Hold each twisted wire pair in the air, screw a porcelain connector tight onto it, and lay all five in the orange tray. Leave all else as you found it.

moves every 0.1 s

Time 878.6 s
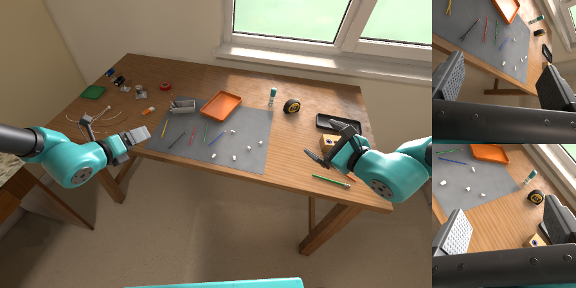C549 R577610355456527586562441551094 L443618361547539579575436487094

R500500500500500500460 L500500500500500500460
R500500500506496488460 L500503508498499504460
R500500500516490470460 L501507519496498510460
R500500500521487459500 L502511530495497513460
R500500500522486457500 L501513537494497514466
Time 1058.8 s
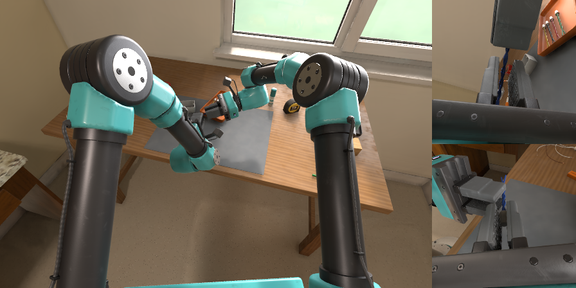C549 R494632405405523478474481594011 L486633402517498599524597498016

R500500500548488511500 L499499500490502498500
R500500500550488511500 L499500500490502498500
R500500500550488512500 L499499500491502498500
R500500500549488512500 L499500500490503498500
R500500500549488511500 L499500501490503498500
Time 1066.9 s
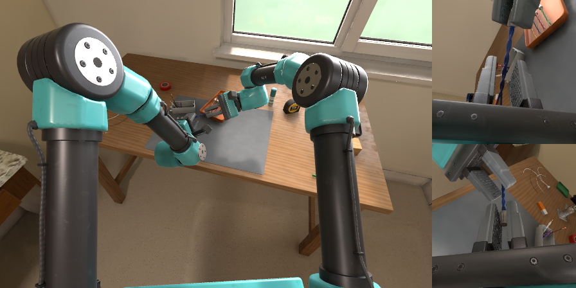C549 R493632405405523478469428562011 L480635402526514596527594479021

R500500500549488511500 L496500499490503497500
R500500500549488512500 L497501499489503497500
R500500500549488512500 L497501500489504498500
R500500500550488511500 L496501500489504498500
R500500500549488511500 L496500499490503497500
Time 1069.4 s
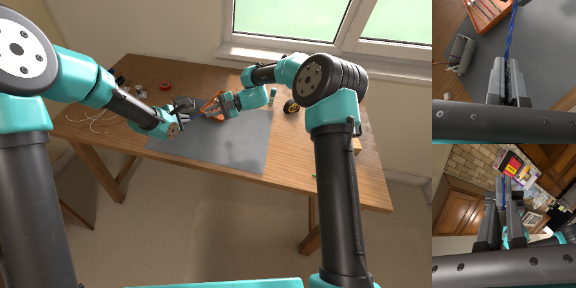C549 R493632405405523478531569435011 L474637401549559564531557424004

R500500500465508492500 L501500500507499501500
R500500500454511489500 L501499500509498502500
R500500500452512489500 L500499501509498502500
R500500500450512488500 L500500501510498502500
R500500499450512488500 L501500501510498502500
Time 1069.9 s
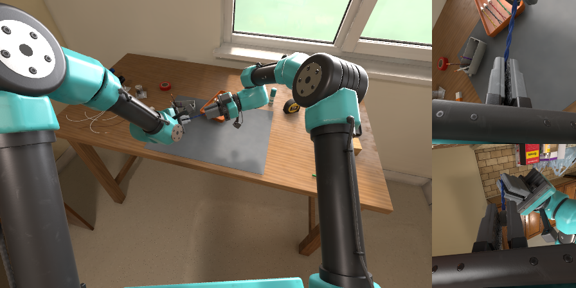C549 R493632406405523478521493402011 L474637401545549574531569435004

R500500499450512489500 L501499500510498502500
R499500500451511489500 L500500500509498502500
R499501500450511489500 L500500501509498502500
R499500500451512489500 L500500501509498502500
R500500499452512489500 L501499500510498502500
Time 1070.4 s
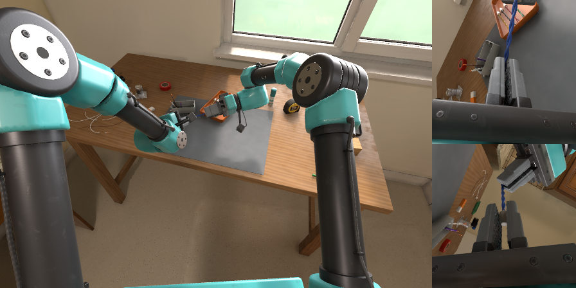C549 R493632406405523479491415448011 L474636401540537584531581450004

R500500499451511489500 L501500500510498502500
R499501500451511489500 L501500501509498502500
R499501500451511488500 L500500501509497502500
R499500500451512488500 L500499500510497502500
R499500500451512488500 L501500501510498502500
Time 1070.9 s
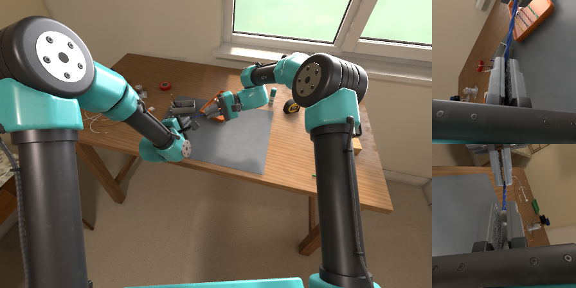C549 R493632405405523478470414542011 L474636401534522591529590467004

R500500500451512489500 L501500501509498502500
R499501499451512489500 L501500500509498502500
R499501499452511489500 L500500500509498502500
R499500500451511489500 L500499501510498502500
R499500500451512488500 L501500501510498502500
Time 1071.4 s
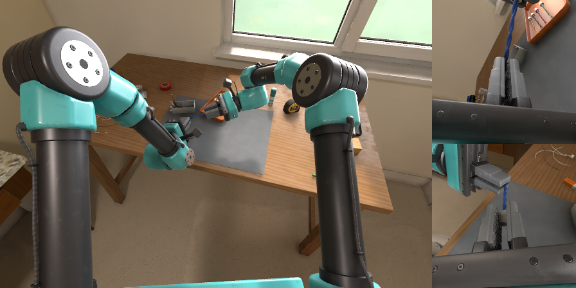C549 R493632405405522478476491597011 L474636401530507595526595485004

R500500500451512488500 L501500501510498502500
R499500499451512489500 L501500501509498502500
R499501500451512489500 L500500501509498502500
R499500499451511489500 L500500500510498502500
R499500499450511489500 L501500500510498502500
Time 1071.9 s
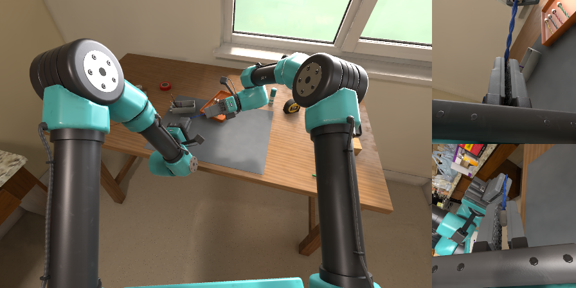C549 R493632405405522479503576565011 L474636401526490596523597504004

R499500500450512488500 L501500500509498502500
R499500500451512488500 L501499501509498503500
R499500500452511489500 L500499501510498503500
R500500500458510491500 L501500500509498502500
R502500500478505495500 L501500500
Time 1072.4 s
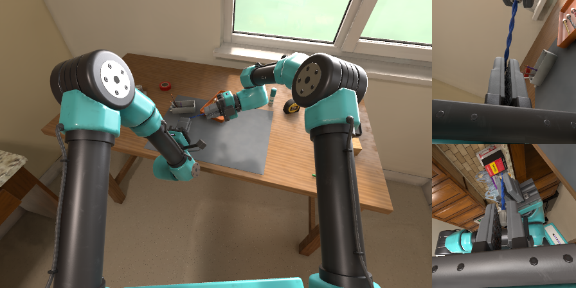C549 R493632405405522478527594478011 L474636401523475594518596521005

hold
R501500501
R501500501
hold
hold
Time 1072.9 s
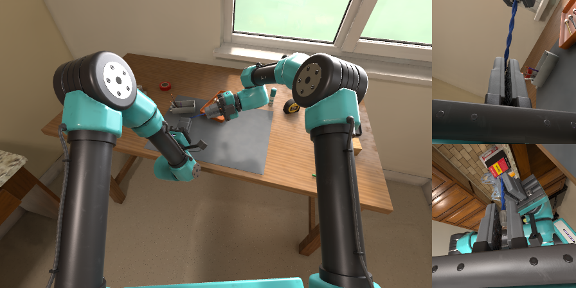C549 R493632405405522478528592473011 L474636401523475594517596522005

R501500500497501499500 L499500500508498501500
R501500500495502498500 L499500500514497503500
L499500500511497502500
hold
R501500500499500500500
